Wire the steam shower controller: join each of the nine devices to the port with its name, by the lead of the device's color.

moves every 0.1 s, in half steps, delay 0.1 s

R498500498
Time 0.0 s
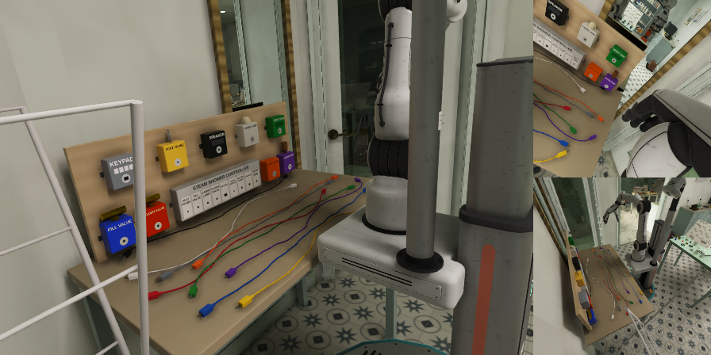C517 R620531560499600500429500570136t521485675i530648677m506649678r482650673l460647646e582468460

Rt510505502i500505498m500501500
Rt552537501i502521490m500513498r500506498l500501499
R500498500t581580481i505540476m500532493r498517494l496506496
Rt567613452i507547466m500548483r495541479l491515490
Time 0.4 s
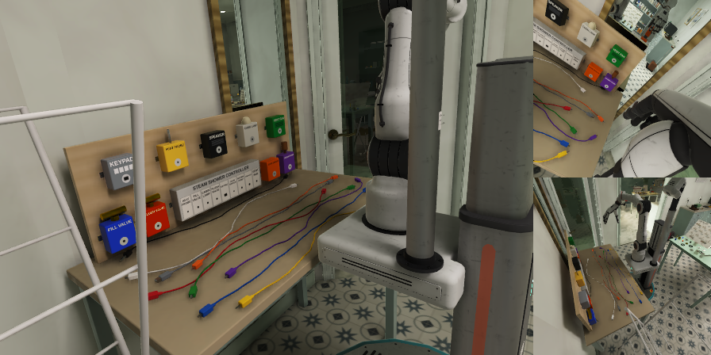C517 R620531560499600500429500570122t579524674i532668668m506666676r482658670l460646646e582468460

Rt509617435i506532474m501549472r494540477l485526478
Rt472581451m501526482r495531476l487522479
Rt474536479i501507492m500513488r498513488l493511488
Rt488509496i501505495m500501499l497505494
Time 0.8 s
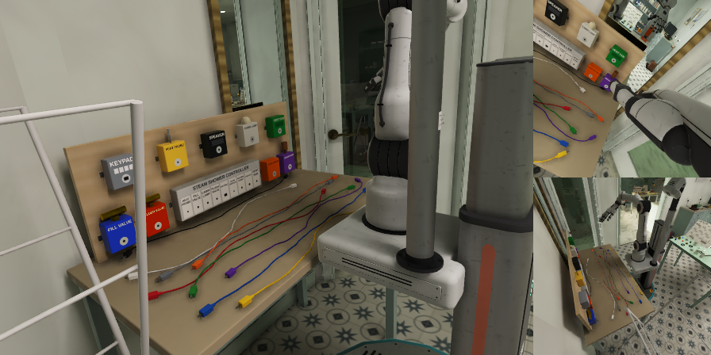C517 R620531560499600500429500570040t586643608i537696647m506713650r475703642l445669628e582469460

Rt495494510i502494505m500460525r501483514l499499500
Rt488483519i504481515m501380520r505414531l503465519
Rt478475521i504471521m501354459r509361489l516406508
Rt469476514i502477514m501402418r509383427l523392458
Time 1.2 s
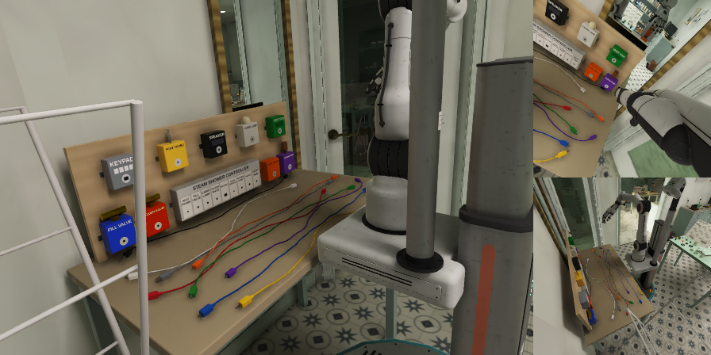C517 R620531560500600500429500570000t569627629i541678661m507586662r482604668l454619650e582469460

Rt477488505i500485508r504449416l515435430
Rt489497497i499487506l510484452
Rt499496502m500500490
Rt500495502m500502493r500500497l501501497
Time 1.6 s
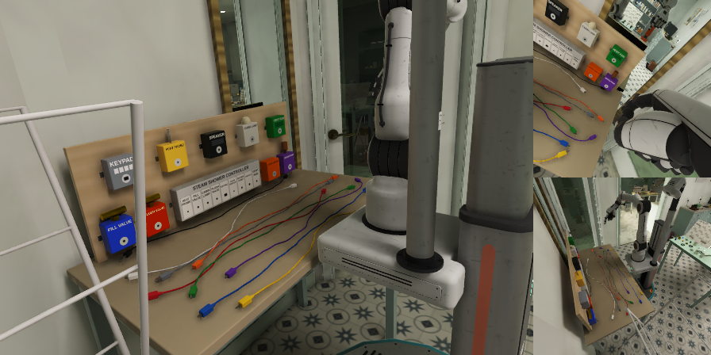C517 R620531560499600500429500570000t547615632i541657672m507556596r486553584l469552583e582469460

Rl501500497 B495498502
Rl500500497 B482495508
Rl500500497 B467490515
B459488518
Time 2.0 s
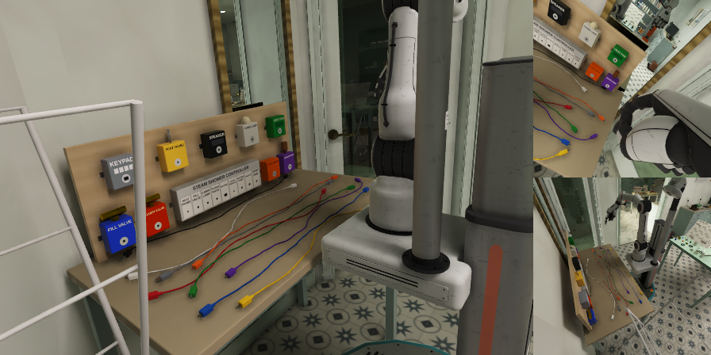C517 R623531557500600500427500569000t547611634i541656672m507557591r486553583l469552579e588469457

B460488518
B471491513
B487496506
hold
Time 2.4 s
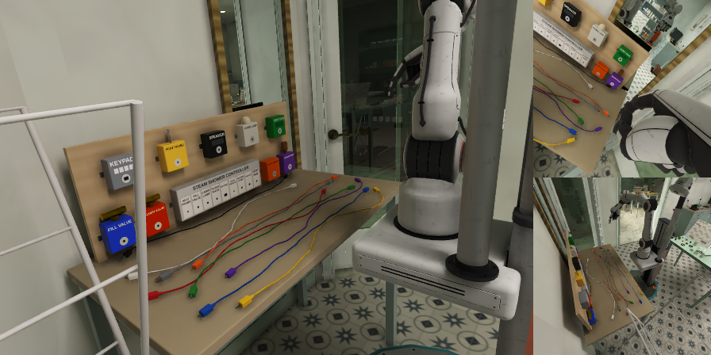C517 R632531552499600500425499566000t547611634i541656672m507557591r486553583l469553578e600469451

hold
hold
hold
hold
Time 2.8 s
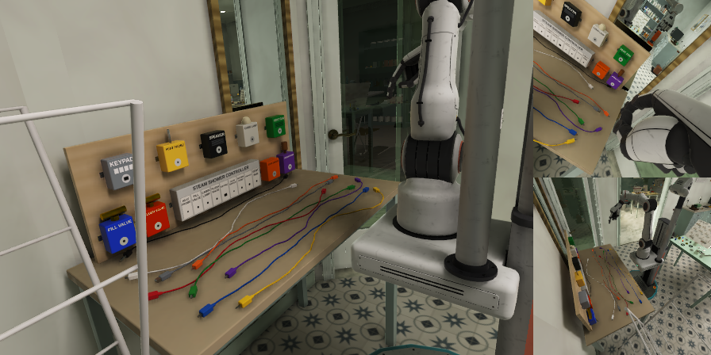C517 R630531553499600500425500566000t547611634i541656672m507557591r486553583l469553578e599469451

hold
hold
R498502498
R498510498e500512500
R500522500e500526500
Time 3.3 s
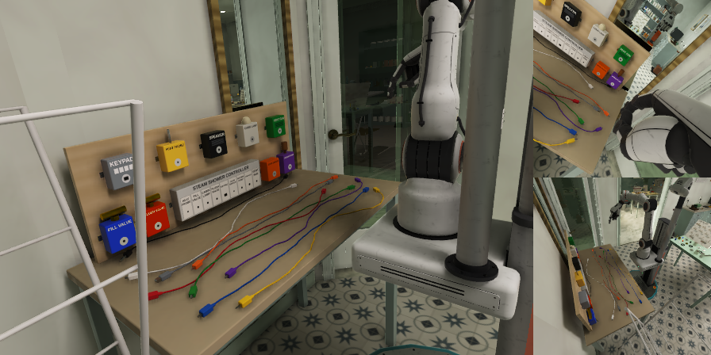C517 R630531552499600500425500566000t547611634i541656672m507557591r486553583l469553578e599469451

R500534500e500538500
R498544498e500542500
R498554498e500542500
R498548500e500540500
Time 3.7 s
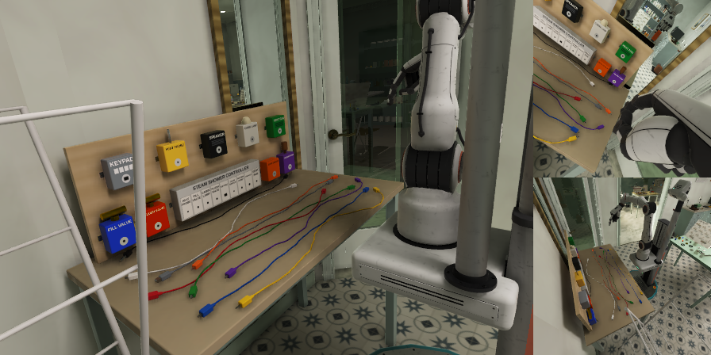C517 R630540552499600500425500566000t547611634i541656672m507557591r486553583l469553578e599478451

R500540500e500540500
R498538498e500540500
R498538498e500540500
R498538498e500540500
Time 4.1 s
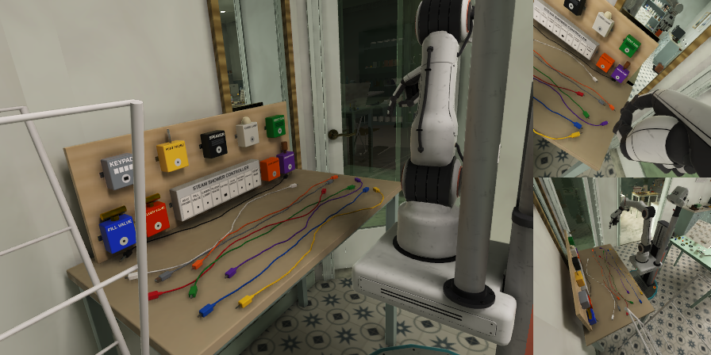C517 R630549552499600500425500566000t547611634i541656672m507557591r486553583l469553578e599486451

R500540498e500540500
R500538498e500540500
R500536500e500542500
R498540500e500542500
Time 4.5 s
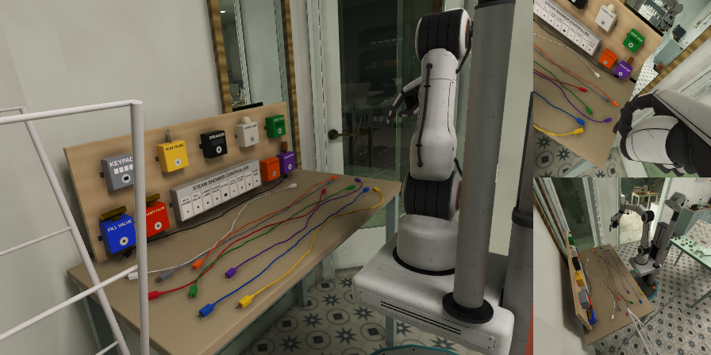C517 R631558552499600500425500566000t547611634i541656672m507557591r486553583l469553578e599495451

R498542500e500542500
R498542498e500542500
R500540498e500542500
R500536498e500542500
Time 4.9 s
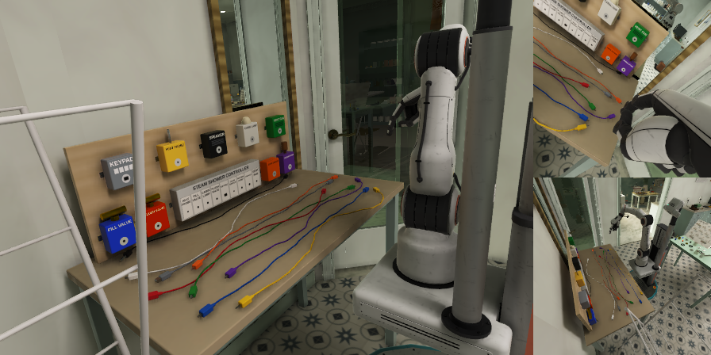C517 R630567552499600500425500566000t547611634i541656672m507557591r486553583l469553578e599504451

R498528500e500542500
R498518500e500530500
hold
hold
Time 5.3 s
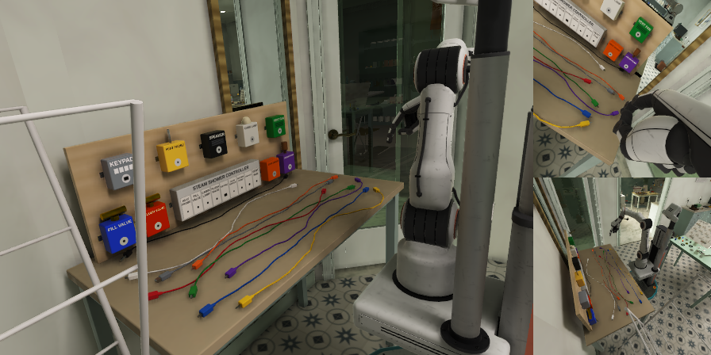C517 R630573553499600500425500566000t547611634i541656672m507557591r486553583l469553578e599511451

R474506501
R446514507
R420520510
R405524513
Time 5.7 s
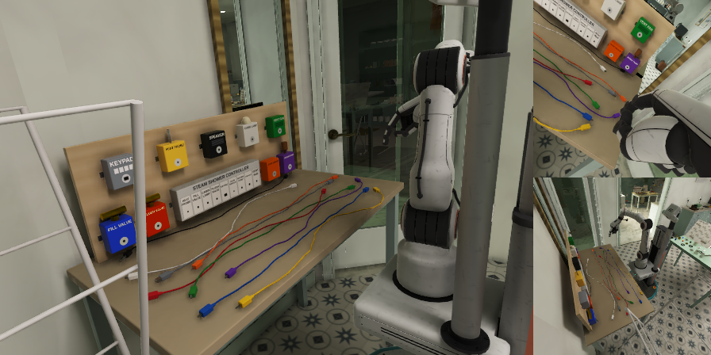C517 R623574554500600499425500566000t547611634i541656672m507557591r486553583l469553578e597510448

R395528515
R393528516
R391528516
R393528516
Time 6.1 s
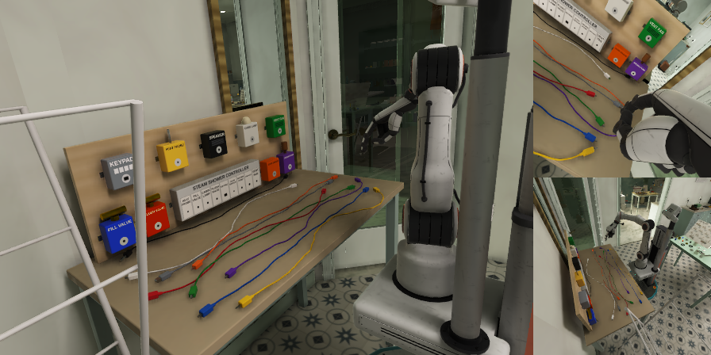C517 R601581557500600499425501566000t547611634i541656672m507557591r486553583l469553578e593510444

R393528516
R393528517
R394528519
R394530519502500502500
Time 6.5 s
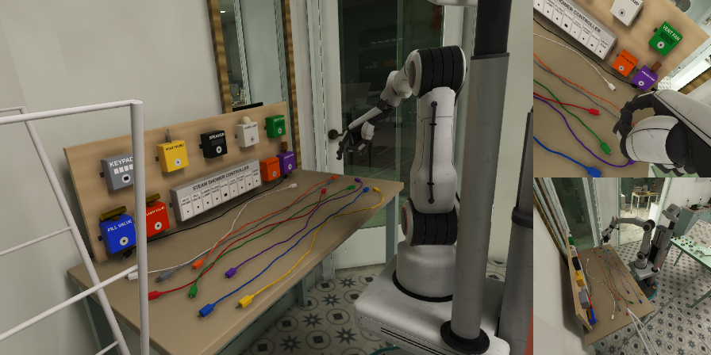C517 R579587562501600499425501566000t547611634i541656672m507557591r486553583l469553578e593510444

R394530519
R396530519
R394530521
R395532523
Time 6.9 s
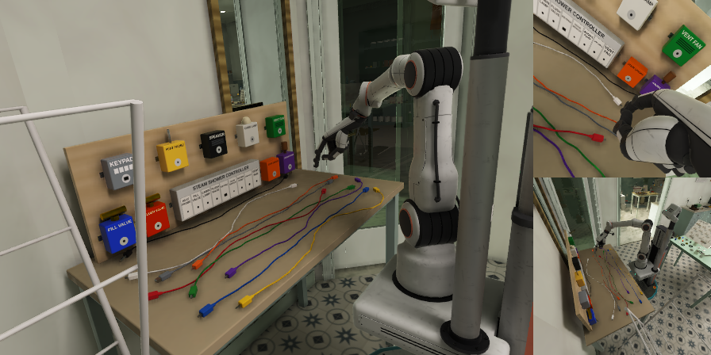C517 R556594566501600498425502566000t547611634i541656672m507557591r486553583l469553578e592510450

R397532525
R397532525
R400534528
R400536530
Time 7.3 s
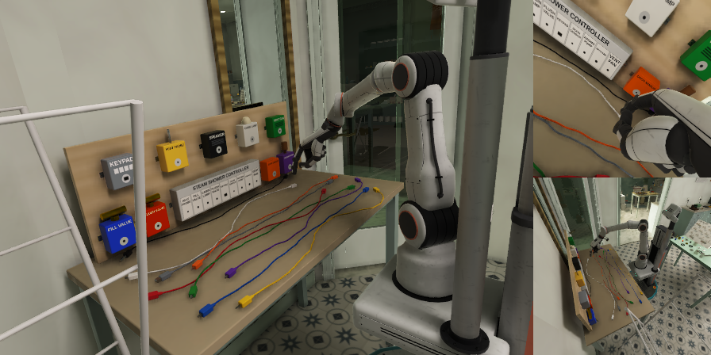C517 R534601572501600498425502566000t547611634i541656672m507557591r486553583l469553578e588512460

R407534533
R417532533
R438528529
R460520524
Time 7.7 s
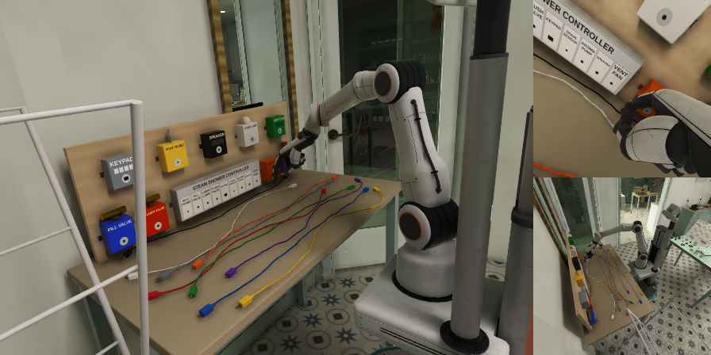C517 R515608579501600498425502566000t547611634i541656672m507557591r486553583l469553578e580516472

R480508514
hold
hold
hold
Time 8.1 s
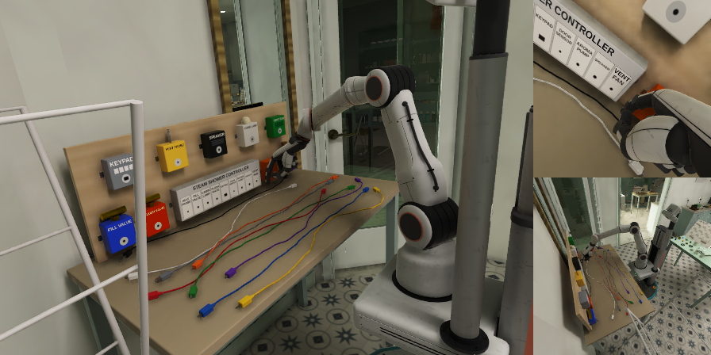C517 R511610582500600499425501566000t547611634i541656672m507557591r486553583l469553578e579517474

hold
hold
hold
R502496498
hold
